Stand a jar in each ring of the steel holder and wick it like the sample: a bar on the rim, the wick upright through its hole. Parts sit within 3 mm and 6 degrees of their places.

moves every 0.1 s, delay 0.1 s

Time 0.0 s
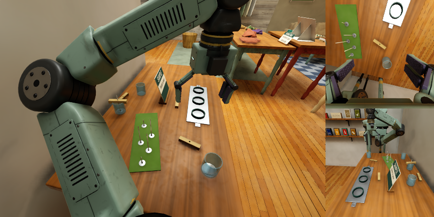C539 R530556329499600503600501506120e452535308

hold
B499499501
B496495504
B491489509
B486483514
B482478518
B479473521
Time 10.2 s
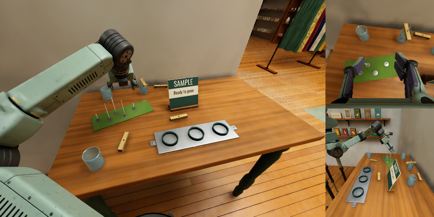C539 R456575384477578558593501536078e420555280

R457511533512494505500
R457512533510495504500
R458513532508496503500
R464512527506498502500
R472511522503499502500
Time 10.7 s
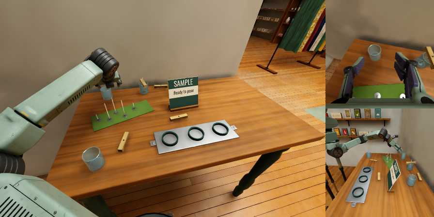C539 R436581399467567567590500544078e417563280

R483509515
R491507509
R497504505501500500500
R499502503
R500501501
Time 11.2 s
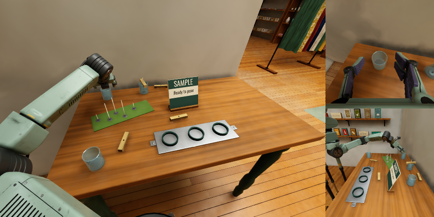C539 R427585406466564568589500545078e417567282

hold
hold
R498507504
R496514509
R493524514
R491529517500500500490
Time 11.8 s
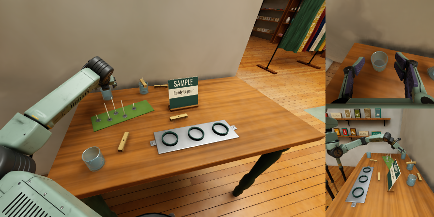C539 R425589409465564568589500545078e418569283

R492527516
R494522514501500500488
R496514509
R497509505
R498504502
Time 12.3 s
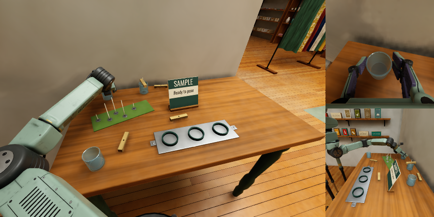C539 R422600415465564569589500545065e419575287

R499502501
hold
R500500500500500500483
hold
hold
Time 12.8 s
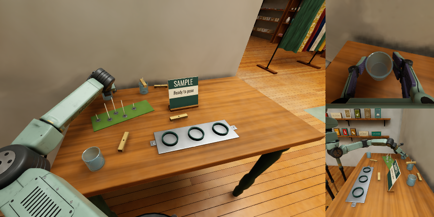C539 R422601416465564569589500545063e419576288

hold
hold
hold
R500500500500500500494
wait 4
R502489500
R506478498
R518468493
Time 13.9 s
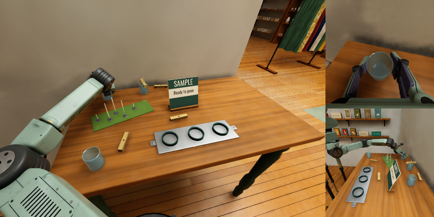C539 R422601416465564569589500545053e419575288

R531468487500499500500
R542476483500498500500
R547487480499497500500
R549495477499497500500
R548497474500496500500
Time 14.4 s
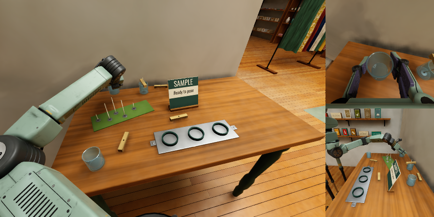C539 R438587409464564568588500547053e420567288

R546498470500496500500
R545499467499496500500
R542500465499496500500
R542500463500496499500
R540501462500496499500
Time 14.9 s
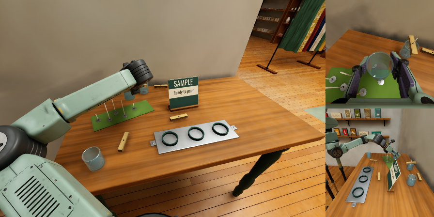C539 R461586393459564565585500553053e423562290

R540501460499496500500e510486510
R538502460499495500500e513472507
R538502459499495500500e515472509
R536502458499496500500e516481513
R536503458499496500500e519477513
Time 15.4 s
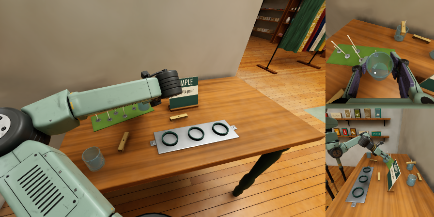C539 R481587372454563563581500559053e428552294

R535504457499496500500e524470512
R535504456500496500500e527475516
R535506457500496500500
R532508460499497500500
R528510466499498500500e529489521
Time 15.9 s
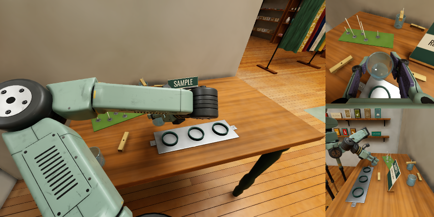C539 R499589350451563560577500564053e440542302

R521511474e524489514
R513510484e517493509
R507509491
R503507496
R501504499
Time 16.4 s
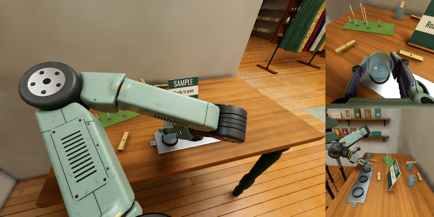C539 R509593338449563559576500565053e451537309

hold
R500500500
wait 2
R500503501
R499507502
R499510501
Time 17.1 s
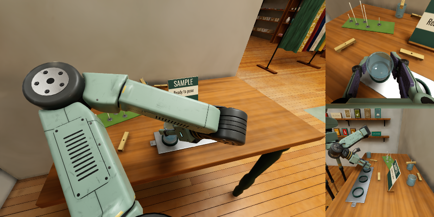C539 R509595338450564559576500565053e452538310

R500509500
R500508500
R500506500
hold
R501501500
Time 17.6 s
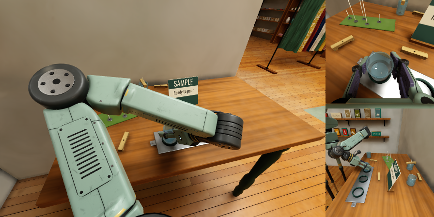C539 R509599339450563559576500565053e452539311

hold
hold
R500500500500500500515
hold
hold
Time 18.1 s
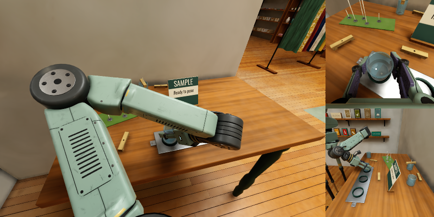C539 R509600339450564559576500565054e452539311

hold
hold
hold
R500489500
R500477500
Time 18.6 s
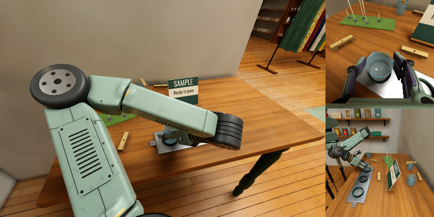C539 R509599339450564559576500565069e452539311

R500462500
R499452500499502499509e490482478
R496446499499505499500e483484472
R491449498499509499500e475494470
R478460496498512499500e460504459
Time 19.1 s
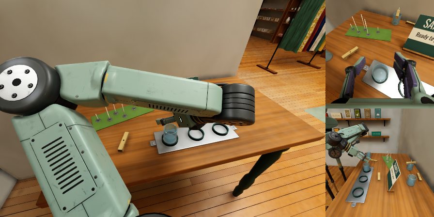C539 R508577338454565560579500561077e447533303

R464472492497514498500e447517447
R454487488497516498500e441527431
R450497485497516498500e444535418
R450503482496516499500e454539408
R452505479496516499500e466546408
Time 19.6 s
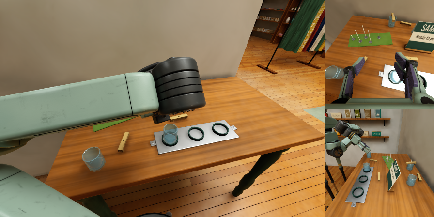C539 R488568333473570566592499538078e422543273

R453507476496516500500e474560421
R454507474497515500500e484572443
R456510472496515500500e493573451
R457511469495516500500e503563446
R459512467495516500500e511553446
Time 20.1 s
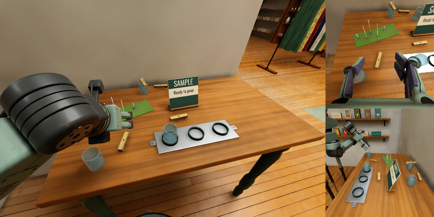C539 R464572319493574567599500510078e410574236

R461512466495515500500e516543447
R463516467496512500500e520536455
R467520469496510501500e522529457
R477524480497507501500e518526470
R488524493e511522488
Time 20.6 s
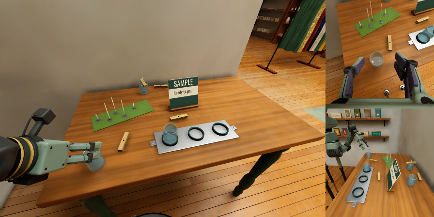C539 R447579304507578562599500489078e419598210

R496520501499501500500e506517497
R499513503
R500507502
R500504502
R500502501
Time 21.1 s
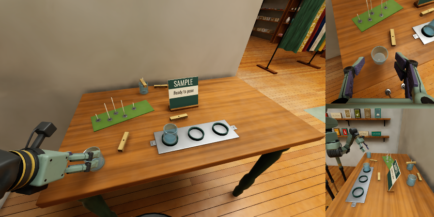C539 R443588303509579561599500486078e422606206

hold
hold
hold
R502509507
R503519514
R503527520
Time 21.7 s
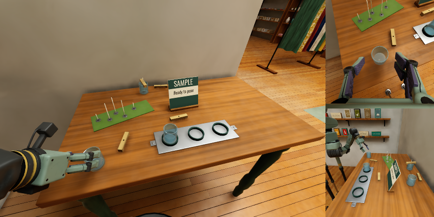C539 R444589304509579561599500486078e422607207

R503529520500500500487
R503522515
R502514510
hold
R500502501
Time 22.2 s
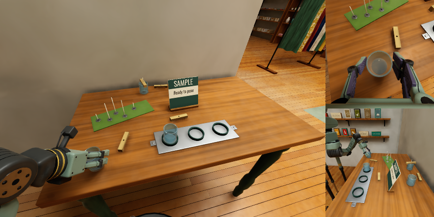C539 R445601312509579561599500485065e423615212

hold
R500500500500500501483
hold
R500500500500500500500
hold
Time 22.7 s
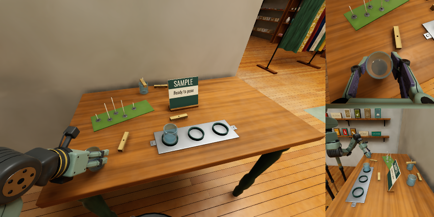C539 R445601313509579561599500485054e423615212

hold
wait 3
R501489501
R504477502
R513463504
R523458508500501500500
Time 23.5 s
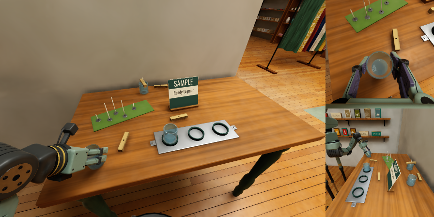C539 R446597313509579561599500485054e421611213

R535462512500502500500
R544472515501504500500
R549482517501504500500
R551489518501505499500
R552494518501505499500
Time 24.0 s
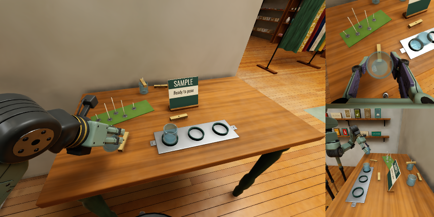C539 R464581319511579560598501482054e411586227

R553497518500505499500
R553498518500505500500
R553498519501505500500
R553498519501504499500
R554498518501504499500
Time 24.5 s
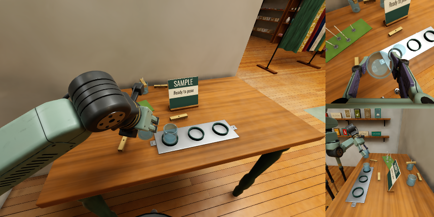C539 R491579328515579559597501474054e410566250

R553498518500505499500
R552499518500505500500
R552503519500505500500e527472552
R552507518501504499500e529489560
R549516517501504499500e529507565
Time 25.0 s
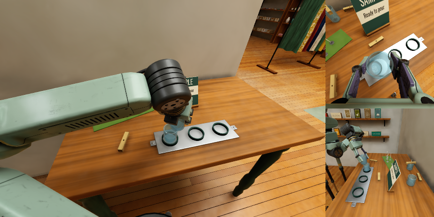C539 R519578338520579558594501466054e422545276

R544524516e528513560
R530530512500502500500
R518529507
R508523503
R502515501
